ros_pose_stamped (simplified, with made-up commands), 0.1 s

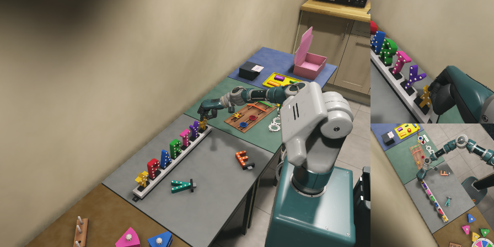R 507 -578 107, 34 15 -93, 92 13 36, 0, tips 21 44 80, 17 50 125, 6 44 75, -10 40 66, -23 38 60. Base. Camera 125 501 1045, 31 -70 -64, -93 -38 -4
pose: {position: {x: 0.5070, y: -0.5781, z: 0.1072}, orientation: {x: 0.639, y: 0.745, z: 0.172, w: 0.084}}
gripper: {position: 0.0000}
thumb: {thumb_x: 0.0211, thumb_y: 0.0442, thumb_z: 0.0801}
index: {index_x: 0.0169, index_y: 0.0505, index_z: 0.1254}
middle: {middle_x: 0.0062, middle_y: 0.0436, middle_z: 0.0746}
ring: {ring_x: -0.0102, ring_y: 0.0397, ring_z: 0.0661}
little: {little_x: -0.0226, little_y: 0.0384, little_z: 0.0596}
base: {forward: 0.0000, left: 0.0000, turn_left: 0.000}

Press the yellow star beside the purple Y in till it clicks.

pose: {position: {x: 0.5070, y: -0.5778, z: 0.0986}, orientation: {x: 0.641, y: 0.747, z: 0.160, w: 0.076}}
thumb: {thumb_x: 0.0209, thumb_y: 0.0443, thumb_z: 0.0804}
index: {index_x: 0.0178, index_y: 0.0430, index_z: 0.1224}
middle: {middle_x: 0.0063, middle_y: 0.0436, middle_z: 0.0750}
ring: {ring_x: -0.0102, ring_y: 0.0397, ring_z: 0.0660}
little: {little_x: -0.0226, little_y: 0.0384, little_z: 0.0595}
base: {forward: 0.0001, left: -0.0001, turn_left: 0.000}
